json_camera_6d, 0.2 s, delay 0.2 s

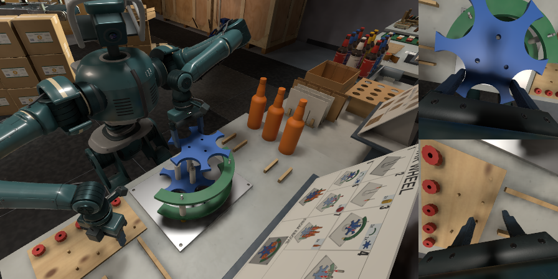R -290 294 656, -4 76 65, 97 18 -14, 60. L -71 -8 793, 9 82 56, -73 44 -52, 98. Base. Camera 724, 3 -76 -65
{"right": {"position": [-0.290, 0.294, 0.656], "rotation": [0.224, -0.631, 0.743, 0.974, 0.176, -0.145], "gripper": 0.060}, "left": {"position": [-0.071, -0.008, 0.793], "rotation": [0.677, 0.362, -0.641, -0.730, 0.438, -0.524], "gripper": 0.098}, "base": [0.000, 0.000, 0.000]}

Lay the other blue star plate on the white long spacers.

{"right": {"position": [-0.290, 0.294, 0.656], "rotation": [0.224, -0.631, 0.743, 0.974, 0.176, -0.145], "gripper": 0.060}, "left": {"position": [-0.117, 0.015, 0.803], "rotation": [0.694, 0.346, -0.632, -0.715, 0.441, -0.543], "gripper": 0.089}, "base": [0.000, 0.000, 0.000]}
